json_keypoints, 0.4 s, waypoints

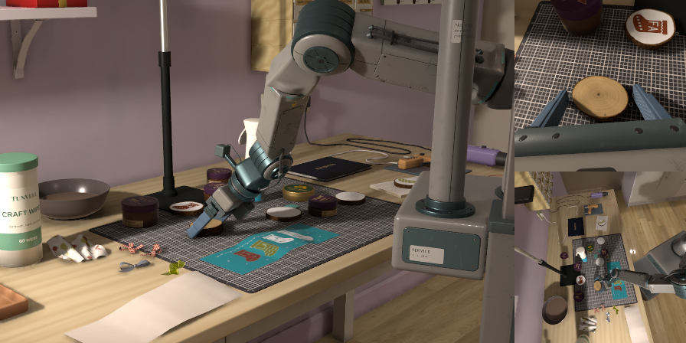R 169 656 18, 11 66 -74, 99 -17 0, 93. Camera -1199 56 516, 91 33 -25, 34 -94 1
{"arm": {"points": [155.8, 576.0, 106.8, 113.3, 665.3, 18.4, 224.6, 646.3, 17.9]}}

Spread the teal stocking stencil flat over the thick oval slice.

{"arm": {"points": [151.3, 565.5, 154.9, 109.0, 647.0, 59.2, 220.9, 632.7, 64.2]}}
